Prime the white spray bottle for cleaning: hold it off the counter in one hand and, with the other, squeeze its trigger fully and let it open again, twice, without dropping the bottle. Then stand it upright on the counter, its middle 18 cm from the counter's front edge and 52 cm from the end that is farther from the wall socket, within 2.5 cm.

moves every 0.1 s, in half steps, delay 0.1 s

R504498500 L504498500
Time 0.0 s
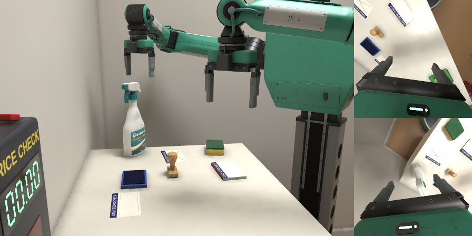C513 R468534547500600501578501437110e494501634 L535538442500600500578501437110e626497424

R504498505498504499500
R503500511495508497495
R501504523489516494500 L504498502
R502508535485526490495
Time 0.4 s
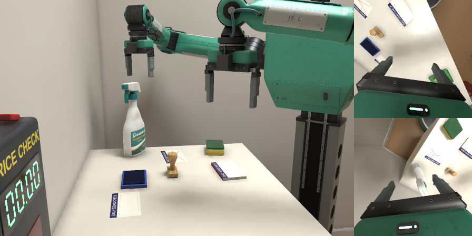C513 R468534549501600498575498434105e495502635 L535538442500600501578501437110e626497424

R503512547481538485500
R503516555478546477494
R501520559477550470500
R503520555478550464494
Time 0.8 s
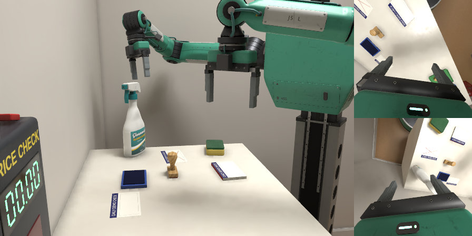C513 R468537560512597481551477417094e501515646 L535538442500600500578501437110e626497424

R504520549481548459500
R505518543485544454494e527546523 L503498499
R504518536488542449500
R504518527487538446493
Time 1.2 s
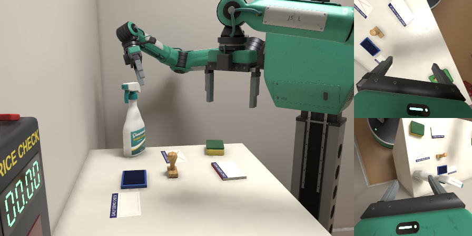C513 R468542570532586461508456410082e509528654 L535538442500600500578501437110e626497424

R504520518488538444500
R503518506487538446494e517522511
R503516495485538447500e518528509
R501514485482538448494
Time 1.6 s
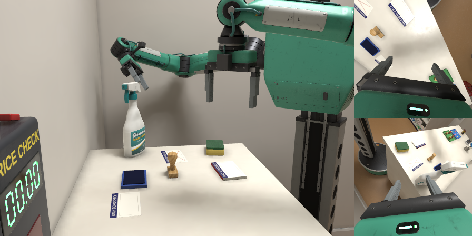C513 R468547572549564441463454419069e514534658 L535538442500600500578501437110e626497424

R499514477481542450500
R496514469480544451495
R495514461478546455500e533538515
R493512456479548458495e538548513
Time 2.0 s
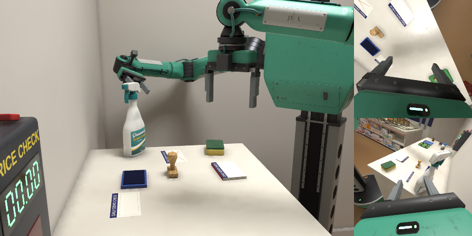C513 R467551566545535418425466444058e520540661 L535538442500600500578500437110e626497424

R494510454478548459500e540552509
R493508453478548459500e543550509
R493508458482542466500
R493506465482534473497
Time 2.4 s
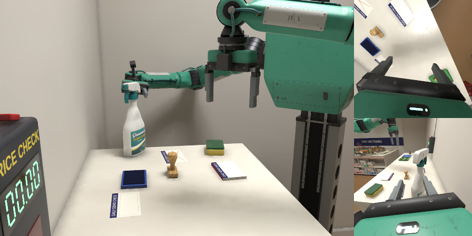C513 R465553556520511403403487479053e529550664 L535538442500600500578501437110e626497424

R497504476486526479500
R499500484491516486500
R502498492497510494500
hold
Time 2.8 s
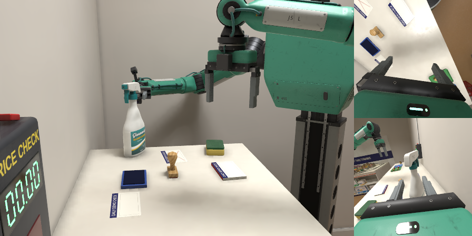C513 R463555551504500400400500496050e534556664 L535538442500600500578501437110e626497424

R503498499
hold
hold
hold
hold
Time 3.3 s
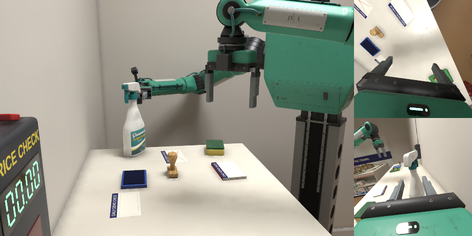C513 R463555551503500400400500497050e535556664 L535538442500600500578500437110e626497424

R506494501
hold
R506496501
hold
hold
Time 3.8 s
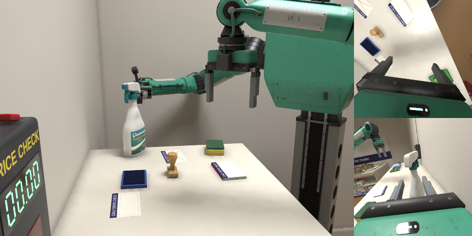C513 R464554551503500400400500497050e535556665 L535538442500600500578501437110e626497424

R503500490
R502504479
R501506462
R502508449
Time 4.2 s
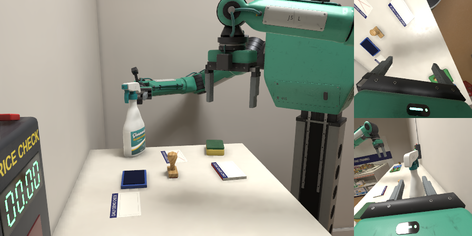C513 R464555549503500400400500497050e534556664 L535538442500600500578500437110e626497424

R503506450
R504500462497498501500e458454494
R503498463e438396502
R502504461500502500500e435392491
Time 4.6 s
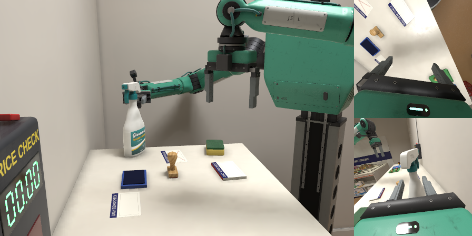C513 R464556539504499400400500496050e526552661 L535538442500600500578500437110e626497424

R503502454e439408478
R505498451e439416466
R506498458e453442469
R505498473e470470475
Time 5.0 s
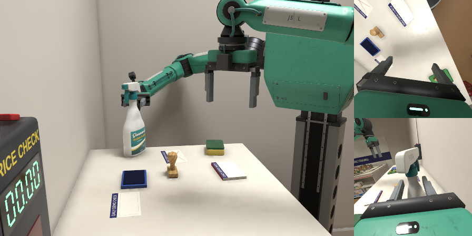C513 R464557529503499400400500497050e513531658 L535538442500600500578500437110e626497424

R504496488500500500500
hold
hold
hold
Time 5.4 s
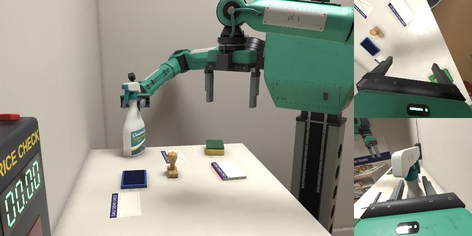C513 R464558525503499400400500497050e509527655 L535538442500600500578500437110e626497424

hold
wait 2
R504496505
hold
R504496502
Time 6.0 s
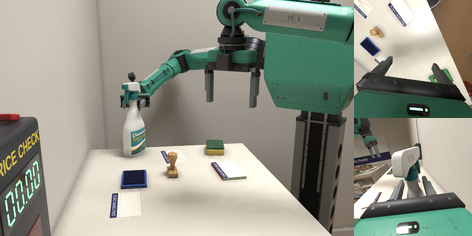C513 R464557526503499400400500497050e510527655 L535538442500600500578501437110e626497424

hold
hold
R504496502500500500460
R504496502500500500460
R504496500500500500460
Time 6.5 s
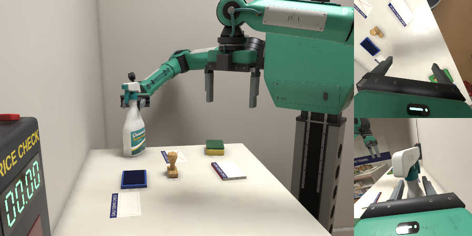C513 R464557526503499400400500497045e510527655 L535538442500600500578501437110e626497424

R504496500500500500490
R504496500500500500490
R504496500500500500490
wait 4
R504492502 L504498500499506502500
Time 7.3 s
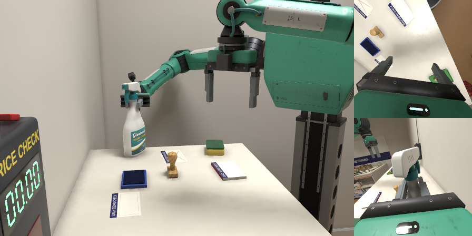C513 R464557526503500400400500497030e510527655 L535538442500600500578500437110e626497424

R504484500 L505498498499514506500
R506468497e495484497 L507498495497526510500
R510452494499498502500e495480497 L512496490495536513500
R515434488e495480497 L514496489493548519500
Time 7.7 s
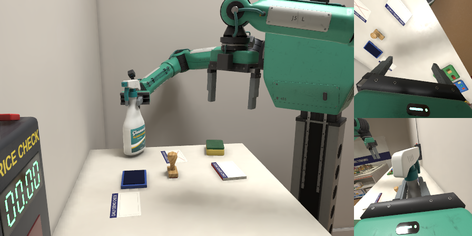C513 R464554525503500400400501497030e510526656 L535538441495600499568503426110e628498422

R519420481497498501500e493476496 L514496487489558521500
R525422473497496501500 L514498487485564521500
R532426465499492502500 L512496486482566522500
R537436454499490502500 L512496486478564520500
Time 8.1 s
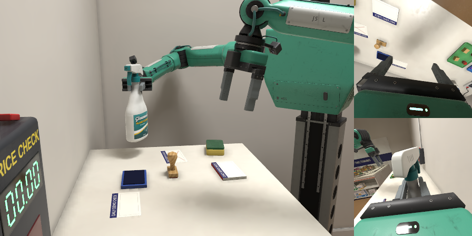C513 R468539520506500400400500494030e510522656 L538538438478597496528502404110e638500417

R545452442497486501500 L515496485474564520500e546510481
R553470433498482499500 L515496485470562518500e547504484
R560482427500480500500 L515494483466560518500
R565490423500478500500 L515494485461560518500
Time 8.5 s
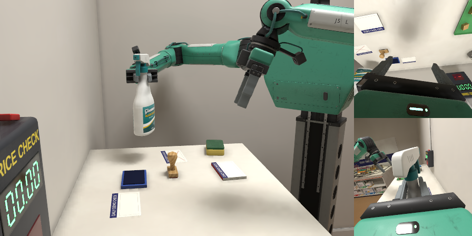C513 R477531507518500402402500482030e503518649 L540537435460591490482482403110e648502413

R563494422499478502500 L515494485460556516500
R564496420499478502500e452464414 L515494483459556515500
R565494421500478500500 L515494483456554516500
R565492421500482500500 L515492483453552516500
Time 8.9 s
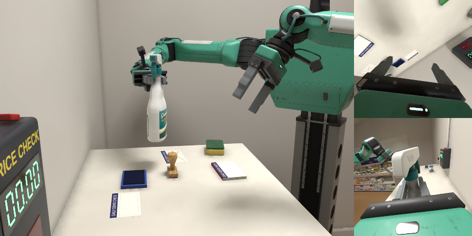C513 R490531490534499406406500466030e493512633 L542536431444581484449451429110e659505410

R564496420500488500500 L516492486451552515500
R558496422500494500500e473488414 L516492486450550515500
R558494422 L516492486448546514500e549504496
R559492420 L516492486446546513500
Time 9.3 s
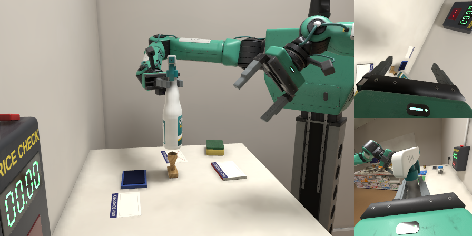C513 R503531472542499409409500458030e485508614 L545535427428567481437426476110e671507408

R558494422500504500500 L515490488445546514500
R557496421500506500500 L517492489445544514500
R557496421500506500500 L517492489444542516500
R554498422500506500500 L517490489443540518500
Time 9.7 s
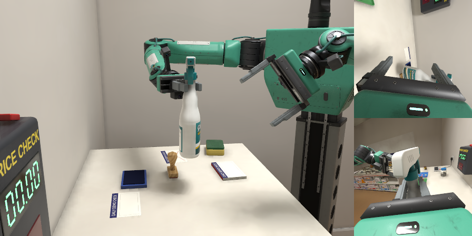C513 R515531454540500408408499460030e482512597 L547534424416551482446421529110e682508408

R554502422 L516492490442540517500
R552510426499504497500 L516490490443538518500
R551518427 L515490492442538520500
R549528431500500500500 L515492492442536520500
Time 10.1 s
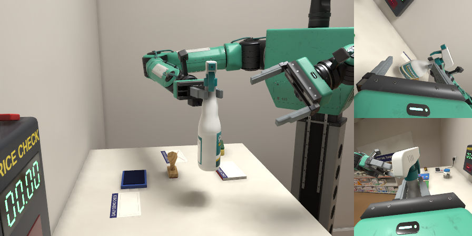C513 R526534436537499407407500463030e482525579 L550532422406532491472438573110e693511408

R546532436 L514492494444532521500
R540530449500500500500 L513492496454526519500
R532524460 L512494499462520516500
R520514474498498499500 L508494502474514511500
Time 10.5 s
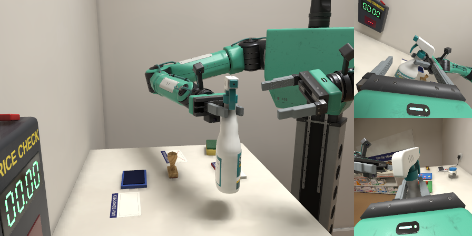C513 R536541422538500407407500462030e486538563 L553531420401516503498469595110e699513410

R512508486 L505496503485508508500
R505502496 L503496504493504505500
hold
R500494504500500500500 L501496503
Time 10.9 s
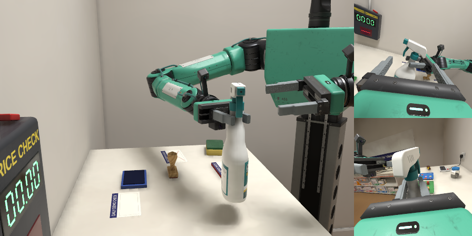C513 R538544419539499408408500461030e488541558 L554530420401512507505479598110e701515410

hold
hold
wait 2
L502496505
R500494504 L501494507
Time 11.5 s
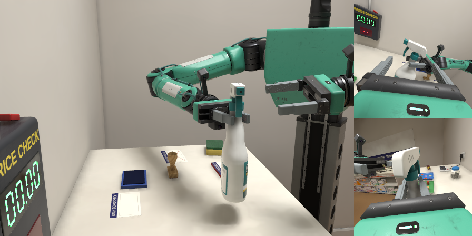C513 R538544419539500408408500461030e488540558 L554530420401512507505479598110e701515410

hold
hold
hold
L493498505500500500495
L481500506
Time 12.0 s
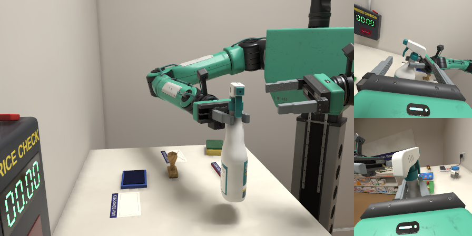C513 R538544419539500408408500461030e488540559 L554530420401512507505479598110e701515410

L462504508501500498500
L448506509
L438506511501502498500
L434508511
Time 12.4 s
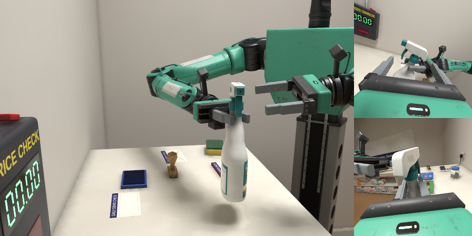C513 R538544419539500408408500461030e488540559 L546531421401512507505479598105e693516408

L441504510
L453504507
L469500504
L482500504
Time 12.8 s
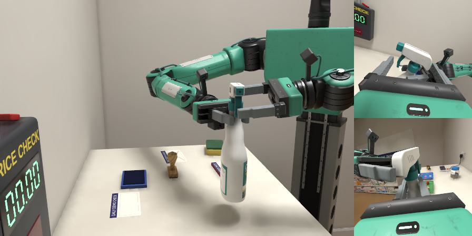C513 R538544419539500408408500461030e488540559 L533533422401513509505478597105e680517407

L493498505
hold
hold
hold
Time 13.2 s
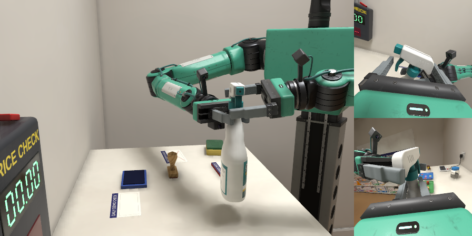C513 R538544419539500408408500461030e488540559 L530533423401513508505478597105e677518407

hold
hold
L504498502
hold
L504498502
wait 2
L501498503500500500483
hold
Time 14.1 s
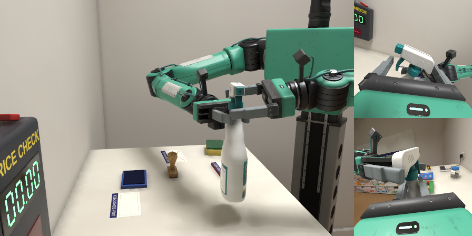C513 R538544419539500408408500461030e488540559 L530533422401513508505478597105e677518407

L502498505
hold
L503498504500500500476
L502496505
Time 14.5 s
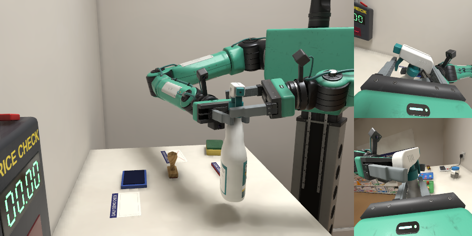C513 R538544419539500408408500461030e488540559 L530533423401513508505478597088e677518407

L502496501
hold
hold
hold
L502498496497498501510
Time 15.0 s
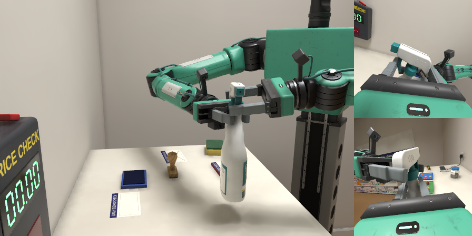C513 R538543419538499408408500462030e488540558 L530533424401513509506477597077e677518407

L503500495497498501509
L502500501
L503498499500500500514
hold
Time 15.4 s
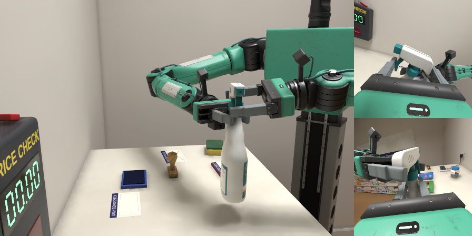C513 R538544419539500408408500461030e488540558 L530533423401513508505478597088e677518407

hold
hold
L501498503
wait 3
L503498504500500500486
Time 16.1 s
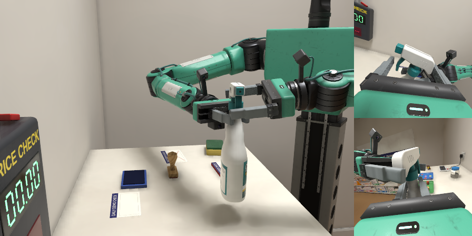C513 R538544419539500408408500461030e488540559 L530533422401513508505478597102e677518407

L502496505
hold
hold
L503498504500500500476
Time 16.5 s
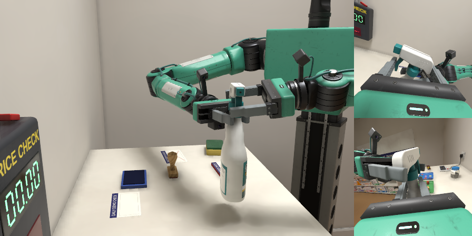C513 R538544419539500408408500461030e488540558 L530533423401513508505478597088e677518407

L503498508
L504498502
L502496501497498501500
hold
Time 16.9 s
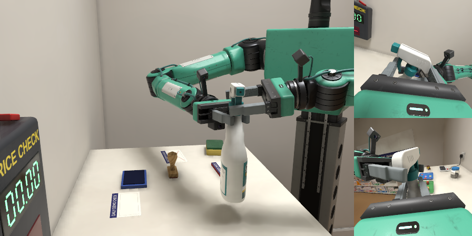C513 R538544419539500408408500461030e488540558 L530533424401513509506477597077e677518407

hold
L502498496497500501510
L501498494497498501509
L502500501
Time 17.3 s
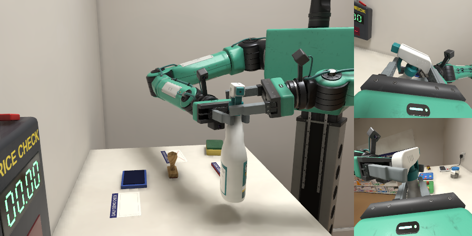C513 R538544419539500408408500461030e488540558 L530533423401513508505478597087e677518407

L503500499500500500514
L503500499
hold
hold
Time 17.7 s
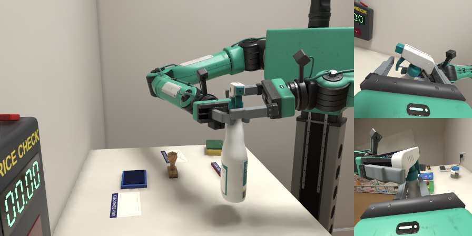C513 R538543419539500408408500461030e488540559 L530533422401512508505477597102e677519407

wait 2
L512496502
L524494501
L543492500
R503496504 L561490500
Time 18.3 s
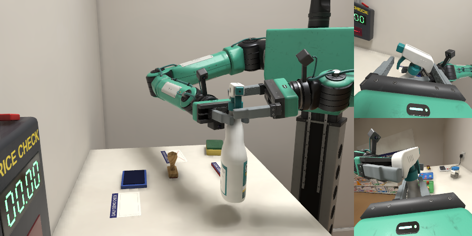C513 R538544419539500408408500461030e488540559 L533533422401513508505478597102e680518407

R504504502 L578488497
R504516502 L585486497
R504534500 L578488497
R504546500e510524494 L566490498
